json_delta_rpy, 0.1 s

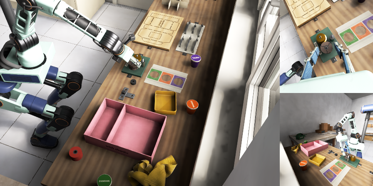R 586 -51 783, 30 47 -83, 84 -55 0, 64. Base. Camera 672 -1063 1732, -3 65 -76, 100 6 2

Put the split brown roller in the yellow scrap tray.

{"arm": {"position": {"x": 0.0, "y": 1.0, "z": -4.1}}}
